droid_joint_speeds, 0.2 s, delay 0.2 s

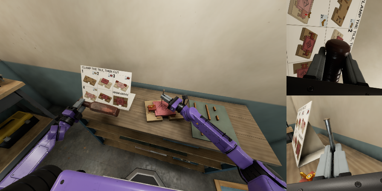R joints 33 44 129 98 -24 -15 83, 603 -64 148, 60 80 1, 80 -60 0, 7. L joints 127 137 36 123 16 -9 131, 464 456 157, 99 -10 0, 0 -1 100, 34. Torso joints 794. Base. Camera 129 12 649, 67 9 -73, 14 -99 0

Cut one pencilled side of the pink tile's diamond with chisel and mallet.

[0.00, 0.00, 0.00, 0.00, 0.00, 0.00, 0.00, 1.00, 0.18, 0.09, -0.29, -0.28, 0.04, -0.24, -0.13, 1.00, 0.000, 0.000, 0.000, 0.00]
